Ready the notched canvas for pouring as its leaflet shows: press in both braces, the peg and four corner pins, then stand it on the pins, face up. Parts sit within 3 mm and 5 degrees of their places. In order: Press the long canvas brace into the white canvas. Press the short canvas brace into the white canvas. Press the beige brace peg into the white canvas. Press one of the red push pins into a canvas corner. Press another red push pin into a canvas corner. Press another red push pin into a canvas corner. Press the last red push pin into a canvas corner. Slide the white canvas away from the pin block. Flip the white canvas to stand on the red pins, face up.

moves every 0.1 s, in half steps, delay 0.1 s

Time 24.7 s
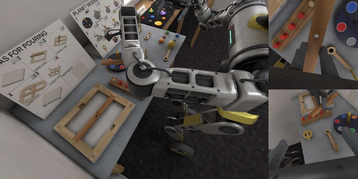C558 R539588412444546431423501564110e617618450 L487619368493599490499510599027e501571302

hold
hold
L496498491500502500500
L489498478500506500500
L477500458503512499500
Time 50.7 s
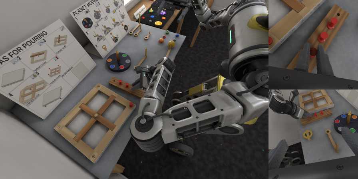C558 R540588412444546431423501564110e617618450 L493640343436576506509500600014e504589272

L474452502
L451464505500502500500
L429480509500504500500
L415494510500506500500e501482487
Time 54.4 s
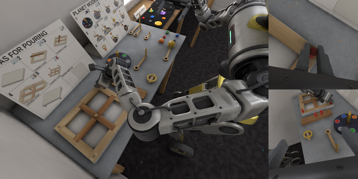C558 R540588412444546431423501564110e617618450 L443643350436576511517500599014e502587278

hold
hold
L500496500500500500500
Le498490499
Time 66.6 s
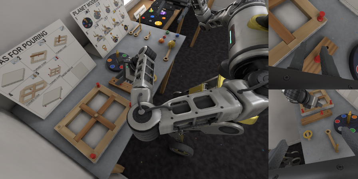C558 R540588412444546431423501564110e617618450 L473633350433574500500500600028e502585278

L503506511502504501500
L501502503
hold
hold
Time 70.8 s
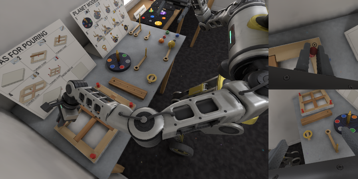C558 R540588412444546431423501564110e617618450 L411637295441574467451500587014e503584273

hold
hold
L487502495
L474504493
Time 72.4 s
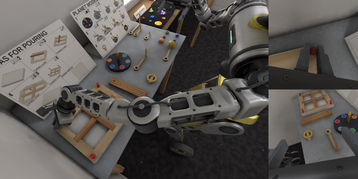C558 R540588412443546431423501564110e617618450 L405642293440573467451499587014e502587282

L503530499
L503526499
L503518499500500496500
L503508499
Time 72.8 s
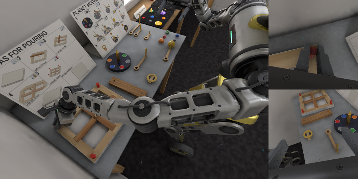C558 R540588412443546431423501564110e617618450 L405643293440573467451499587014e502588283

L503500499
L501492498
L500490500
hold
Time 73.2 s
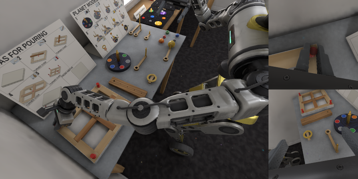C558 R539588412444546431423501564110e617618450 L405642293441574467451500587014e502587282

hold
hold
L500502500
L500508500500500500514
hold
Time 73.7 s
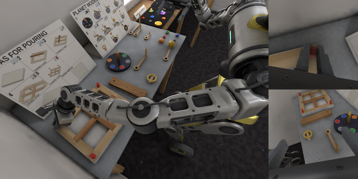C558 R540588412444546431423501564110e617618450 L405642293441574467451500587015e502587282

hold
hold
hold
L504496500500504500500
L512488502500508500503
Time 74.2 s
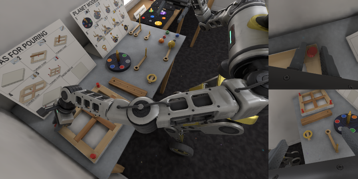C558 R540588412444546431423501564110e617618450 L405643293441574467452500588028e502587282

L526482503500516500500
L538482505500526500503
L550484505500532500500
L555486507501536498503
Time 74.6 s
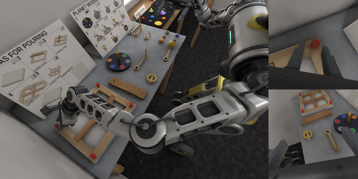C558 R540588412444546431423501564110e617618450 L412639294437574476465500594034e504585269

L559490509499536497500e531480423
L560490508499536497503
L559492509501538498500
L560494508501538498500
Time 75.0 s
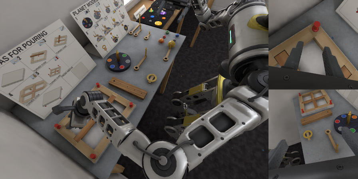C558 R540588412444546431423501564110e617618450 L424636296433574494491501600040e510581252

L560496508501538498500
L560496508501538498504
L559498509501536498500
L559500509498536499500
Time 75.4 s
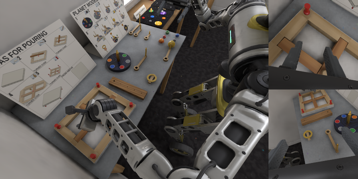C558 R540588412444546431423501564110e617618450 L437635298435575513519500598044e519579239

L561502509498538499500
L562502507501538498500
L558506507501534498500
L549508506501530498500
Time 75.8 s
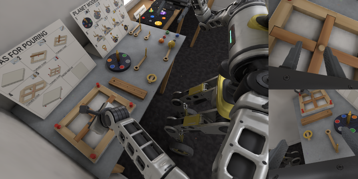C558 R540588412444546431423501564110e617618450 L451635299441575530545500589044e528577231

L534510505501520498500
L520510502500512500500
hold
L504502502
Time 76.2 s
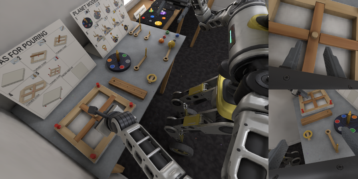C558 R540588412444546431423501564110e617618450 L457637300446575537557500582044e532576227

hold
hold
L500510500
L500522500
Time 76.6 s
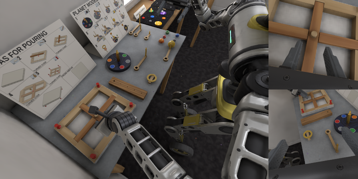C558 R540588412444546431423501564110e617618450 L457637300446575538557500582044e533576227

L500532500
L500536500
L500532500
L500526500
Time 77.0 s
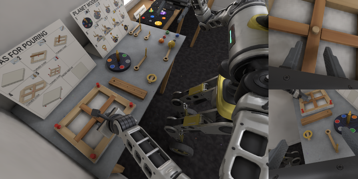C558 R540588412444546431423501564110e617618450 L457644300446575537557500582044e531578228

L502518501
L500510500
hold
hold
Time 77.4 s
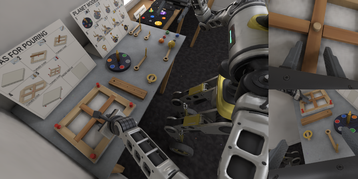C558 R540588412444546431423501564110e617618450 L457648300446575538557500582044e531579229

L501500498500498500460
L501500498500498500460
L500500500501500498473
hold
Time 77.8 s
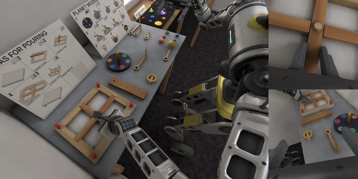C558 R540588412444546431423501564110e617618450 L457648300446575537556500583027e531579229

L500500500500500500500
hold
hold
L506500497
L514498492
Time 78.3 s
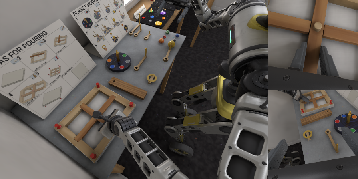C558 R540588412444546431423501564110e617618450 L458648300446575537557500583027e531579229

L529498484500498500500
L542498477500496500500
L552498472500496500500
L557498467500496500500
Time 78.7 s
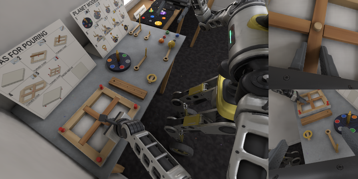C558 R539588412444546431423501564110e617618450 L464648296445575536555500584027e535577226

L558498468500496500500
L558498470500496500500
L552498472
L546498475500498500500
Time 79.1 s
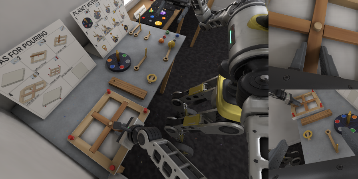C558 R540588412444546431423501564110e617618450 L477648289444575534552500585027e545573220

L532500483
L516500491500498500523e516498493
L506500497e509504496
hold
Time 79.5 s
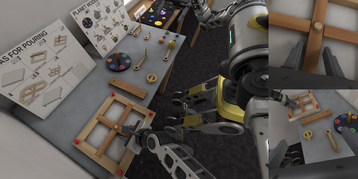C558 R540588412444546431423501564110e617618450 L483648286443575534551500586050e551570218

hold
L501500498
L504490497
L509478496
L516464491503500499500
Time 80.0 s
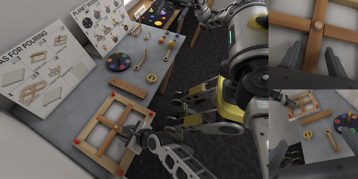C558 R540588412444546431423501564110e617618450 L483647286444575534551500586050e552570218

L521456486505498498500
L523462487511496497500
L525476488517494493503
L526488489524490493500
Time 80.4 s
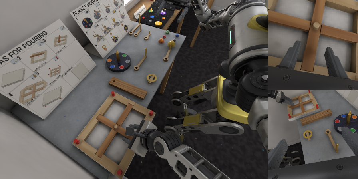C558 R540588412444546431423501564110e617618450 L487639283444575536550495587050e561565216

L526496489527488492500
L524502490529488493500
L524504490530488491500
L525504488530488491500
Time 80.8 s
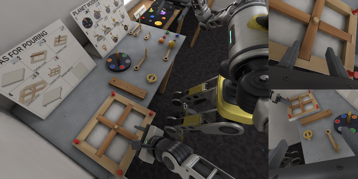C558 R540588412444546431423501564110e617618450 L493637281445570546542476588053e569561215

L523502487529488493500
L522502489529488493500
L522502489530488491503
L525502488530488491500
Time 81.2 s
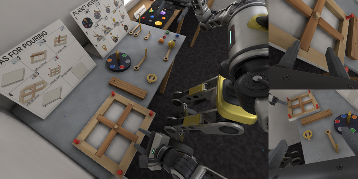C558 R540588412444546431423501564110e617618450 L498638279444562555532454583053e569552217

L525502488530488491500
L525502488530488491500
L523502487532488492500
L522502489531488494500
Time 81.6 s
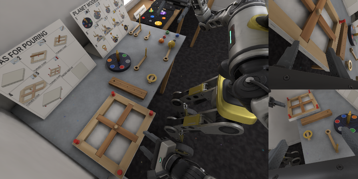C558 R540588412444546431423501564110e617618450 L503638276442552563520435573056e565548219

L521504491529488493500
L516506491529488493503
L512508491530486496500
L506512494529484498500
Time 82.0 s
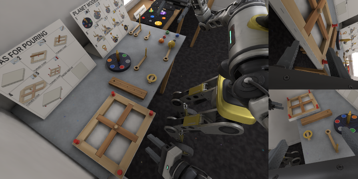C558 R540588412444546431423501564110e617618450 L508639274439540568510419558059e563550218

L499514497528484499500
L495516502527482501500
L493518501527482501500
L493520501529482502500
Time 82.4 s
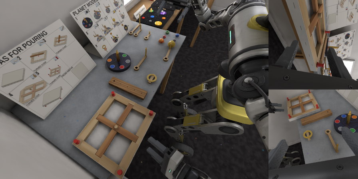C558 R540588412444546431423501564110e617618450 L508642273431526567504408540059e558559217

L493520501529482502500
L493518501527482501500
L496518500527482501500
L496518500527482501500
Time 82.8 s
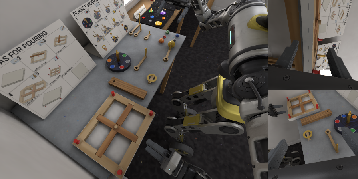C558 R540588412444546431423501564110e617618450 L506646273422512561501402520059e550570218

L494516499524484502500
L496512498518488501500
L498508499512492500500
hold
